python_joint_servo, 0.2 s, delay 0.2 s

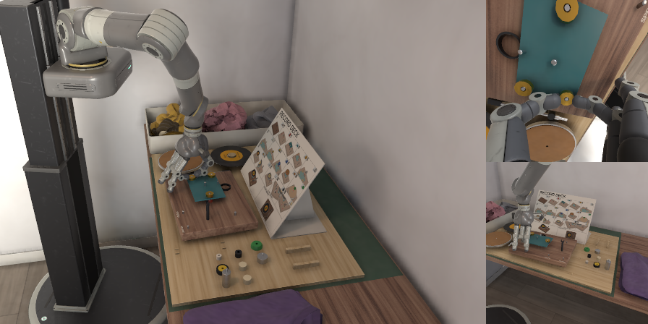R joints 43 77 40 129 82 -53 68, 378 10 79, -5 -3 -100, -82 -56 5, 18, tips 0 -22 157, 30 95 176, 0 19 159, -30 102 174. Torso joints 968. Base. Camera 602 -1379 959, -3 87 -50, 100 5 3
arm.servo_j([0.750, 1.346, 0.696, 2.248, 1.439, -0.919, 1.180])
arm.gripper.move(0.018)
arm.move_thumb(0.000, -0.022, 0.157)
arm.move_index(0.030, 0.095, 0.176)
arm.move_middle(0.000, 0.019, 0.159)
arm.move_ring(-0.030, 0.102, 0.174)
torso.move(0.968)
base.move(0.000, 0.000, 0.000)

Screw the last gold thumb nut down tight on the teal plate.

arm.servo_j([0.749, 1.348, 0.696, 2.244, 1.441, -0.920, 1.192])
arm.gripper.move(0.024)
arm.move_thumb(0.000, -0.027, 0.157)
arm.move_middle(0.000, 0.022, 0.159)
arm.move_ring(-0.030, 0.103, 0.174)
